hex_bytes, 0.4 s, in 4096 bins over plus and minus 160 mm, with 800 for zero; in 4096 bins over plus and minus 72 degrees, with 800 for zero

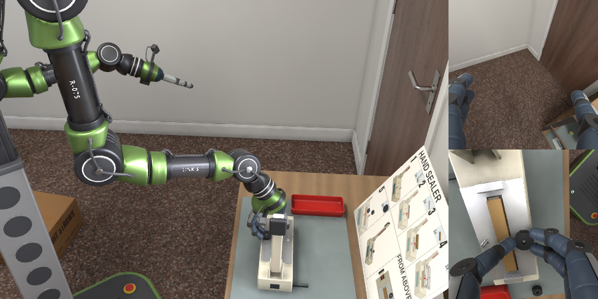R 86 923 854, -2 100 -1, -98 -2 20, 17, tips 0 -18 144, 12 16 146, -12 15 145. L -197 709 1350, 52 57 63, 77 0 -63, 126, tips 0 75 145, 12 -74 147, -12 -74 147. Base. Camera 1010, -2 60 80, 100 3 0

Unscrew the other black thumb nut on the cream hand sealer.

8048017F7804801768FC68008008008008008008008008008007FB802800800800000800800800800800800800800800800800800
